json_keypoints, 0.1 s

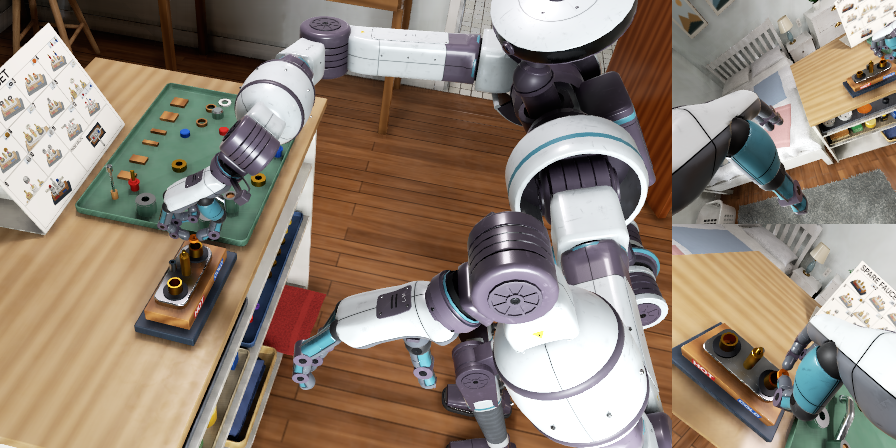R 784 199 944, 0 -1 -100, 100 2 0, 4, tips 25 40 134, 27 72 136, 9 56 79. L 451 680 1228, 1 0 -100, -100 0 -1, 119, tips 21 14 152, 30 -130 154, 6 -130 154. Camera 505 1171 1927, 0 -73 -68, -100 -6 6
{"right": {"points": [784.7, 200.1, 1064.2, 772.5, 198.5, 944.2, 796.0, 199.1, 944.2], "thumb": [24.6, 39.9, 133.7], "index": [26.9, 72.0, 135.6], "middle": [8.9, 55.6, 79.1]}, "left": {"points": [450.2, 680.0, 1348.1, 381.3, 679.7, 1227.8, 520.3, 679.7, 1228.5], "thumb": [21.4, 13.5, 151.9], "index": [29.9, -129.6, 153.6], "middle": [5.8, -130.1, 154.5]}}

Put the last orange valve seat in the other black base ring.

{"right": {"points": [784.0, 204.4, 1056.3, 774.2, 204.0, 936.2, 794.2, 204.3, 936.3], "thumb": [24.6, 48.6, 130.1], "index": [28.0, 64.0, 131.5], "middle": [8.9, 55.3, 79.3]}, "left": {"points": [450.3, 679.4, 1348.5, 381.5, 679.1, 1228.1, 520.5, 678.9, 1228.9]}}
